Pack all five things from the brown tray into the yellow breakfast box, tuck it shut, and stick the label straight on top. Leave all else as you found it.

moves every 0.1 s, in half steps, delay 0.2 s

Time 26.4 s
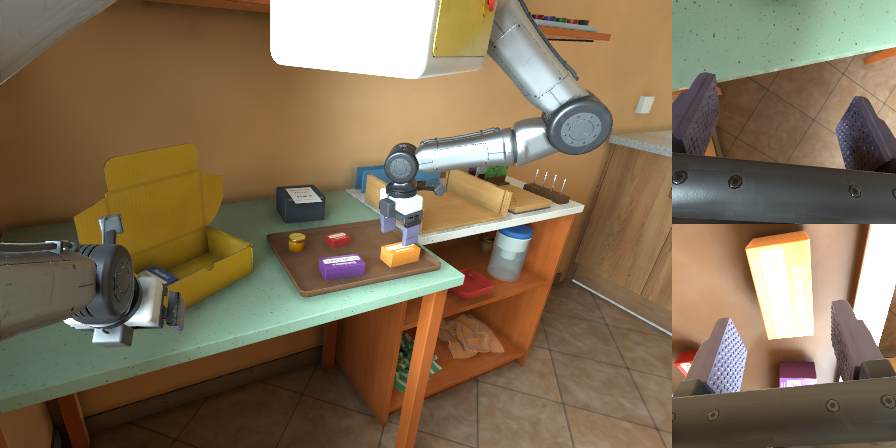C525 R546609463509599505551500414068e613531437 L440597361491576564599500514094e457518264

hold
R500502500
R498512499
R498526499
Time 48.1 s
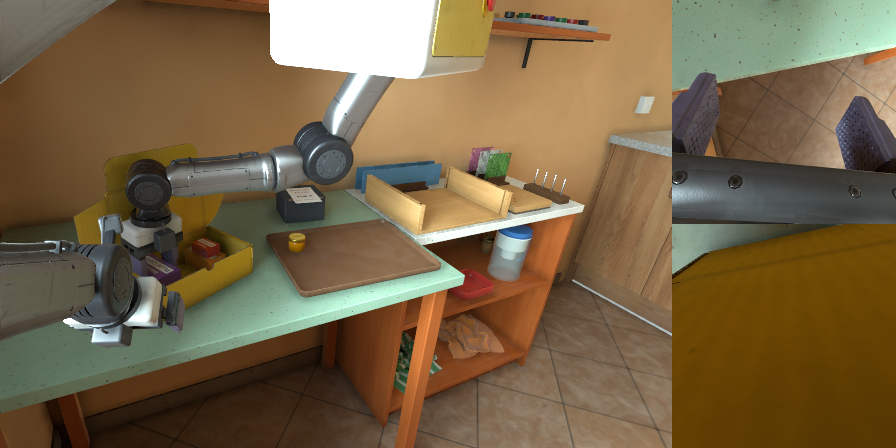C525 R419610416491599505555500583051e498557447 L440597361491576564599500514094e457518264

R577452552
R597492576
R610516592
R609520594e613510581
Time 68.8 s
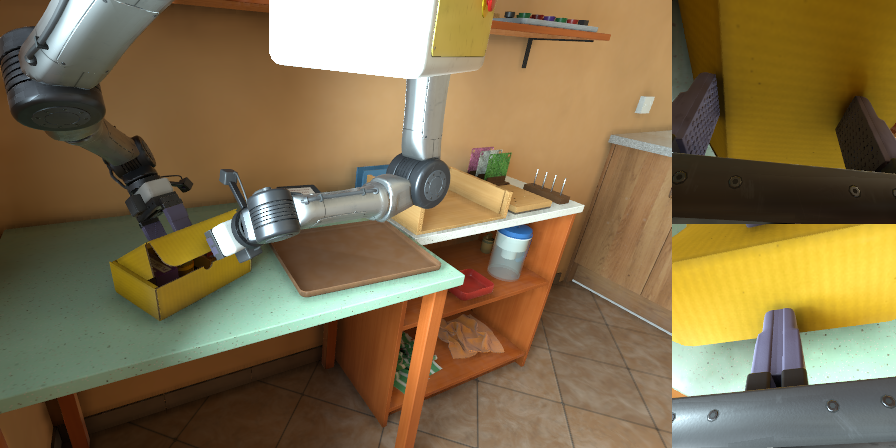C525 R449598415432558544554500584000e546566444 L423603432551580467567439457094e414522380

R482512512
R485510510 L507506498500500500500
R495518505 L507508496503500503500
R504524499 L507510496504500507500
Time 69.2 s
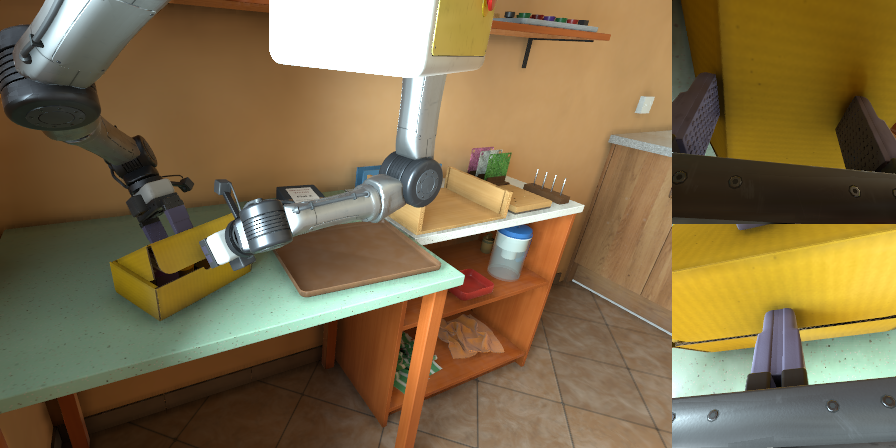C525 R445603417431558544554500584000e542566445 L423603432549581468568441456094e413522379

R507520498 L509512496506500510500
L509512496508500510500
L507512496508500508500
L507512496506500508500e492498490
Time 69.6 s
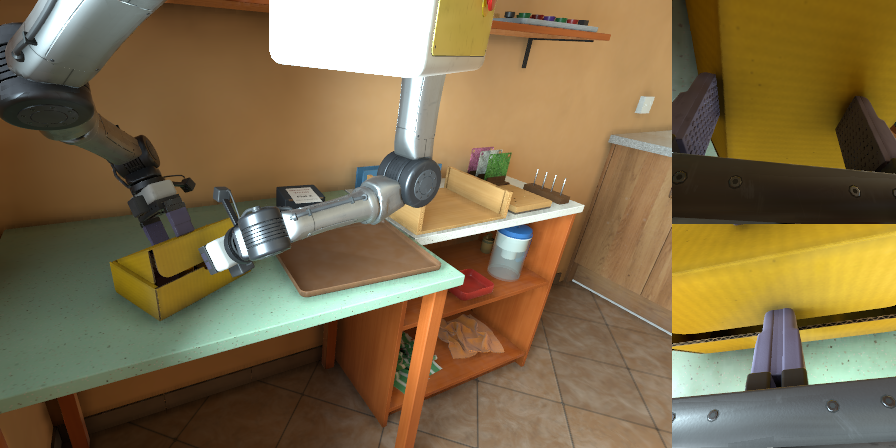C525 R445606417431558545554500584000e542566445 L423604432545584470570446454094e412522377

L507514496506500508500e492496490
R502498501 L507514496506498508500
R514486494 L507514496506498508500
R527476485 L507516496506500508500
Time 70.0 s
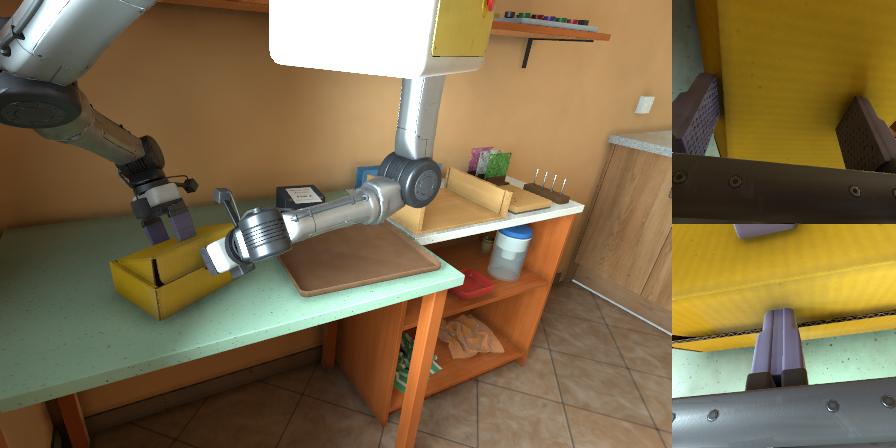C525 R446606417431558544554500584000e542567445 L424606432538589475574455451094e410520374

R538470475 L507518496506500508500
R538472475e524498494 L507520496504500507500
R525482484 L505520495505500505500
L505520495505500505500
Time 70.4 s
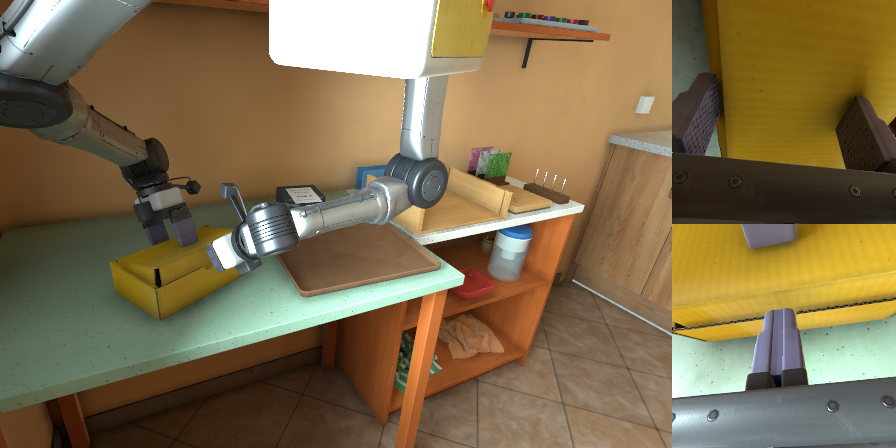C525 R451601414431558544554500584000e548566443 L424608431532592479577462449094e409520373

R502500499 L504520495
L503516497503500505500
L503514497503500505500
L503508497505500505500
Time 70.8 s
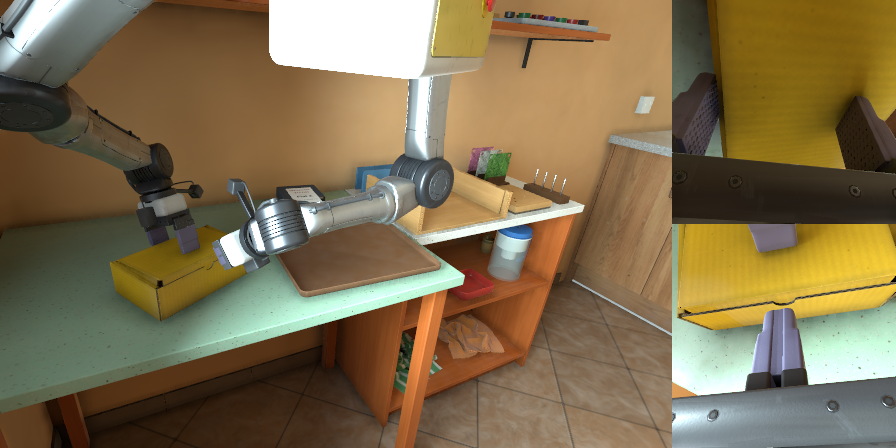C525 R453600413431558545554500584000e548566443 L424611431528594482579466448094e409521372

hold
R501500498
hold
hold
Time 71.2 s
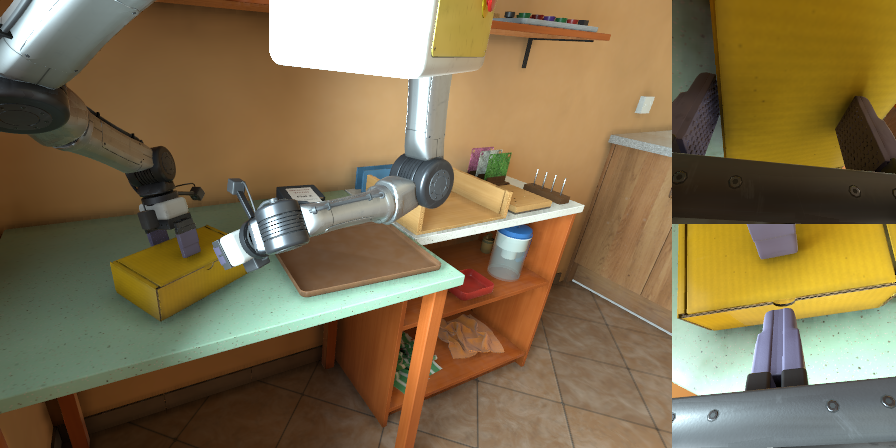C525 R453600413431558545554500584000e548566443 L425611431525595484580470448094e409521371

hold
L501504498
R502500499
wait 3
R509502519505498495540 L498484501
R520504541512494487540 L494462500
R534504574519490476540 L494442486506494502500e464460465
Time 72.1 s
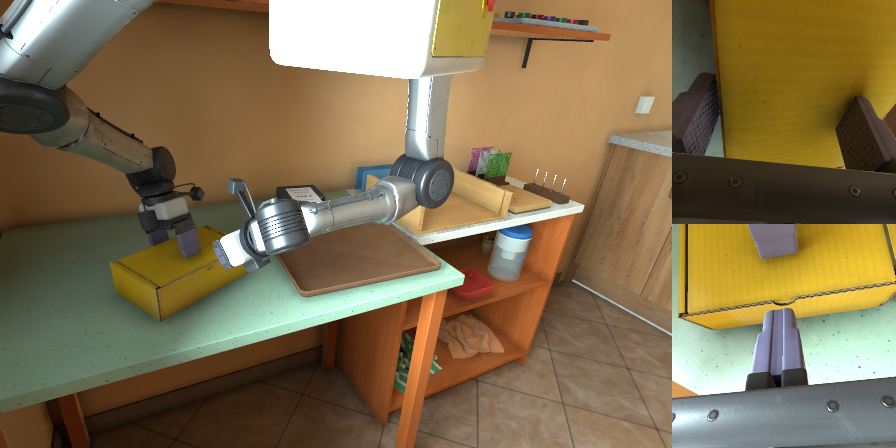C525 R454600413432558545554498584000e549566444 L425611431526595484580470448094e409521371

R543504599525488468540 L498440462512486503500
R551506618531486463540e532486589 L508460424524474504500
R556508621534486459539e528480595 L522486398531466507500
R557506625534486459500e527474597 L531500380536460506500
